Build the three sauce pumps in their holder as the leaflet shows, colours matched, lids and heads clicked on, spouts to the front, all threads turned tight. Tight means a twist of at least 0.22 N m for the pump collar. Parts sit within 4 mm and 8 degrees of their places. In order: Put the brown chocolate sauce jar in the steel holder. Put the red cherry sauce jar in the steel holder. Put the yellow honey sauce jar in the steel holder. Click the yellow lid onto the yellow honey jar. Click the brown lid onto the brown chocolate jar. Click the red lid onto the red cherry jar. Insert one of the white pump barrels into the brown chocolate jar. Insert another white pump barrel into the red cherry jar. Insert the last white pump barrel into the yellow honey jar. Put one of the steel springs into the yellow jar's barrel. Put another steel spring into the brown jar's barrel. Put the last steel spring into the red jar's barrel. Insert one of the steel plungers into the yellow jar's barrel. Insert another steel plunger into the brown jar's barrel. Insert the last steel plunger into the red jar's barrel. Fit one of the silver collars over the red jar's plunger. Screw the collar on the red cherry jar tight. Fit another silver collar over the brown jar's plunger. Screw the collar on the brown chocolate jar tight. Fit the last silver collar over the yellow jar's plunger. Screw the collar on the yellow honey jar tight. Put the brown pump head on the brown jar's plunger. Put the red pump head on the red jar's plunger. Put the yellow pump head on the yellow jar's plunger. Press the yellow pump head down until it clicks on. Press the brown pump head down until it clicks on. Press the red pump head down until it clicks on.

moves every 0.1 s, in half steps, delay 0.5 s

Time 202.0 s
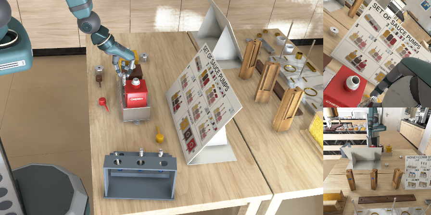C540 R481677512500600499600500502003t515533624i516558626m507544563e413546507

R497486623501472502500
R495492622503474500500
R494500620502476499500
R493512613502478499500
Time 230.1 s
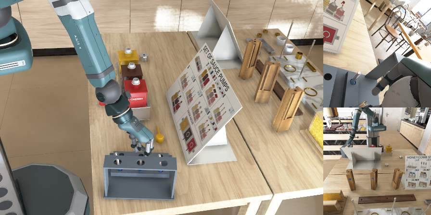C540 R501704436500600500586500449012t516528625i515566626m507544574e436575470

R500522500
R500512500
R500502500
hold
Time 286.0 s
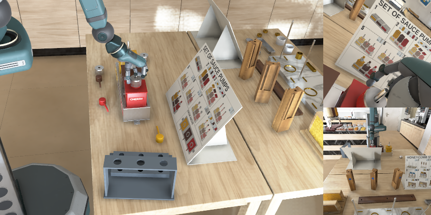C540 R491689519500600508600500496020t493523624i535571625m506545569e428556510

Rt512504499i492496498
Rt513505499i491496498
Rt514506498i490495498
Rt513507498i490494498
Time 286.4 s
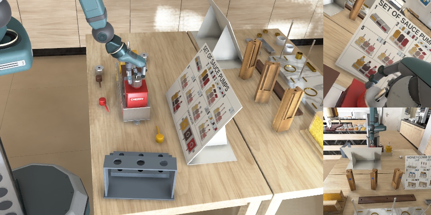C540 R491689519500600508600500496013t495528624i534566625m506545569e428556510

Rt512509498i491493498
Rt510510498i494492499
Rt505500500i496501500
Rt502497499i498503500
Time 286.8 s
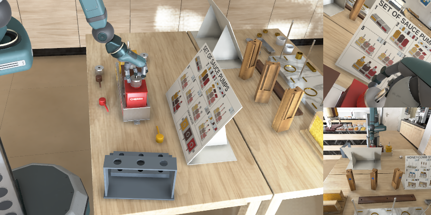C540 R491689519500600508600500496021t503522625i526571625m506545569e428556510

Rt500495500i498504500
R500502497t495497500i503503500
Rt487500500i512500500
Rt480506500i519495500
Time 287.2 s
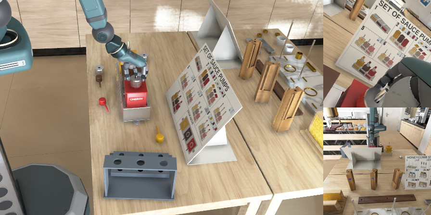C540 R491689519501600508600500496024t516520625i515574625m506545569e428556510

R500500500t481509500i519491500
Rt489510500i510491500
Rt499510500i501490499
Rt506511500i495489498
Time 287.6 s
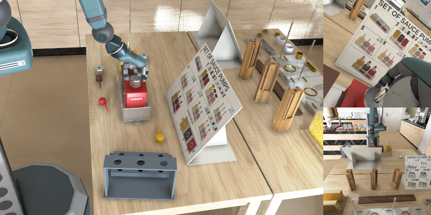C540 R491690519500600508600500496030t511516624i518578626m506545569e428556510

Rt508511500i494490498
Rt509506501i495494499
Rt510505500i494495498
Rt511504500i493496499
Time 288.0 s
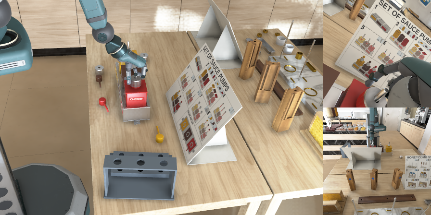C540 R491690519500600507600500496018t493524624i536569626m506545569e428556510

Rt512504499i491496498
Rt513505498i490496498
Rt514506498i490495498
Rt514508498i491494498
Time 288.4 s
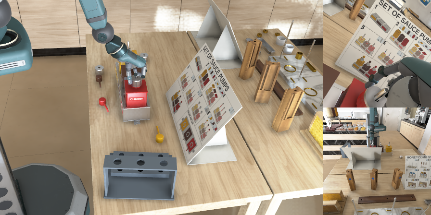C540 R491690519500600508600500496013t496527624i533566625m506545569e428556510

Rt512509499i493492499
Rt509510498
Rt504499500i497503500
Rt502496500i498505500
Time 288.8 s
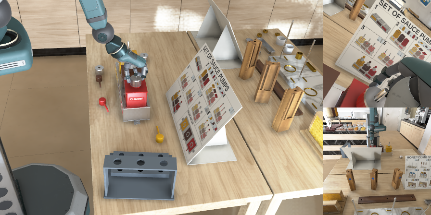C540 R491690519500600508600500496022t504521624i524571625m506545569e428556510

Rt499496500i501505500
Rt491498500i509502500
Rt482503500i517497500
Rt479508500i520492500
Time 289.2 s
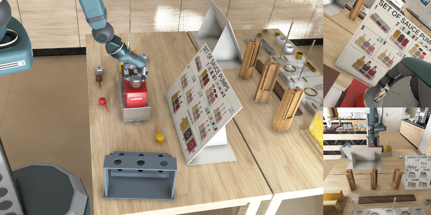C540 R491690519501600508600500496025t516520624i515574625m506545569e428556510

Rt485510500i514491500
Rt495511499i504490499
Rt504511500i496490499
Rt508511500i494490498
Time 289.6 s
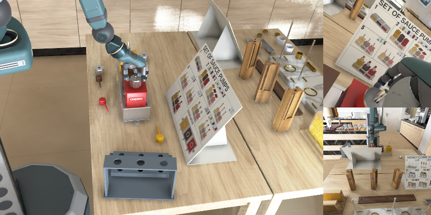C540 R491690519500600507600500496031t511516625i520578626m507545569e428556510

Rt509507501i495493499
Rt509505501i495494499
Rt510505500i493495499
Rt512505499i492496498
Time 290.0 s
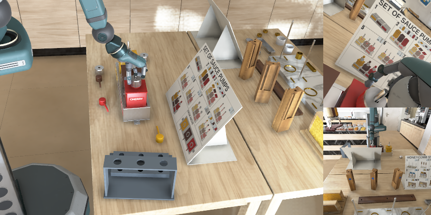C540 R491690519500600507600500496015t494526624i535567625m507545569e428556510

Rt513505499i490496498
Rt514506498i490496498
Rt514508498i490494498
Rt513509498i492493498
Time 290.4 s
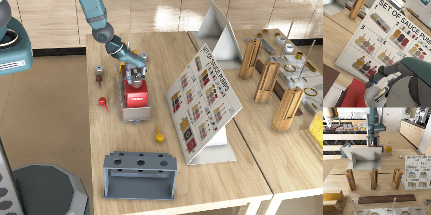C540 R491689519500600507600500496014t496526625i533566626m507545569e428556510

Rt510510498
Rt505500500i497501500
Rt503497500i498504501
Rt501496499i499505500
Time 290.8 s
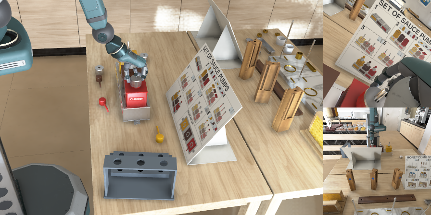C540 R491690519501600508600500496023t507520625i522572625m507545569e428556510

Rt495498500i505503500
Rt485501500i514499500
Rt479506500i519494500
Rt481509499i517491500
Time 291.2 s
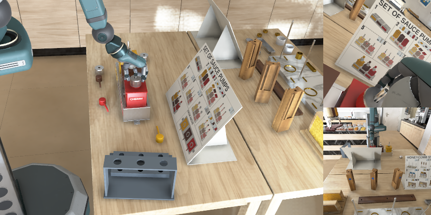C540 R491690519501600507600500496026t516519625i515575625m507545569e428556510

Rt491510500i508491500
Rt501511500i500490499
Rt507512500i494489498
Rt509508501
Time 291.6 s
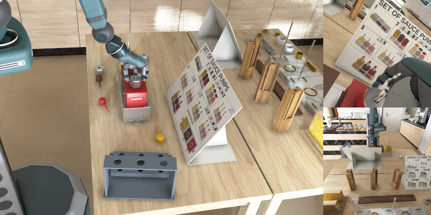C540 R491690519500600507600500496029t507517625i524577626m507545569e428556510

Rt509506501i495494499
Rt510505500i494495498
Rt511505499i492496498
Rt513505499i491496498
